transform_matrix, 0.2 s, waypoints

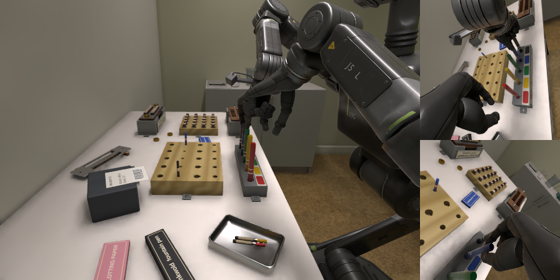R 412 -105 142, 0 0 -100, 27 -96 0, 3, tips 14 34 125, 15 61 126, 7 44 74, -10 40 66, -22 39 59. L 388 134 223, 0 0 -100, -58 81 0, 6, tips 15 -32 124, 16 -62 125, 6 -44 74, -10 -40 66, -21 -39 59. Base. Camera 522 641 402, 1 -92 -39, -100 -1 1
right matrix: 0.963 0.269 -0.004 0.412 0.269 -0.963 -0.004 -0.105 -0.005 0.003 -1.000 0.142; gripper: 0.003; thumb: 0.014 0.034 0.125; index: 0.015 0.061 0.126; middle: 0.007 0.044 0.074; ring: -0.010 0.040 0.066; little: -0.022 0.039 0.059
left matrix: -0.814 -0.581 0.000 0.388 -0.581 0.814 -0.004 0.134 0.002 -0.003 -1.000 0.223; gripper: 0.006; thumb: 0.015 -0.032 0.124; index: 0.016 -0.062 0.125; middle: 0.006 -0.044 0.074; ring: -0.010 -0.040 0.066; little: -0.021 -0.039 0.059
base: 0.000 0.000 0.000

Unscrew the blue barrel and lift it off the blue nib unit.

right matrix: 0.882 0.471 -0.001 0.411 0.471 -0.882 0.002 -0.105 0.000 -0.002 -1.000 0.142; gripper: 0.000; thumb: 0.016 0.037 0.125; index: 0.016 0.058 0.125
left matrix: -0.814 -0.581 0.000 0.388 -0.581 0.814 -0.004 0.134 0.002 -0.004 -1.000 0.223; index: 0.015 -0.062 0.126
